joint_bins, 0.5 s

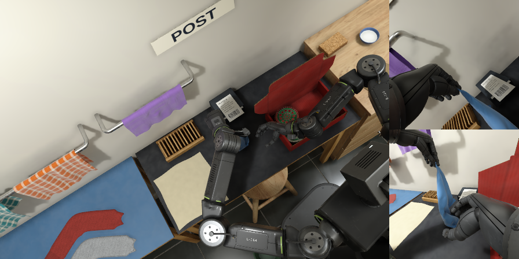R joints 82 41 -98 132 20 -57 139, 455 29 157, 10 76 -64, 99 -14 0, 41, tips 13 13 104, 17 66 105, 3 66 105, -11 67 102, -23 68 92. L joints 82 44 -70 106 -130 63 -135, 612 110 259, 32 -11 -94, -89 32 -34, 0, tips 11 -39 105, 19 -43 106, 2 -41 106, -11 -38 102, -24 -40 92. Torso joints 657. Base. Camera 138 340 1502, 38 -10 -92, -67 -72 -19

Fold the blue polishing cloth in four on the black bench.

128 128 128 128 128 128 128 128 128 128 128 128 128 128 128 128 128 128 128 128 128 128 128 115 146 125 160 119 131 142 0 128 128 128 128 128 128 128 128 128 128 128 128 128 128 128 128 128 128 128
